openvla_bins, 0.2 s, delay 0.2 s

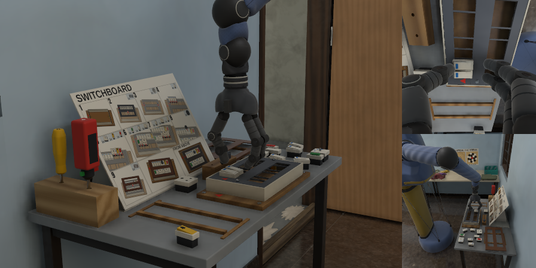R 92 59 1369, 4 98 21, 84 8 -53, 53, tips 0 -38 177, 15 37 178, -15 37 179. Camera 467, -2 -97 -23

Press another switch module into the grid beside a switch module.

131 134 128 128 128 127 89 128 128 128 128 128 128 128 128 128
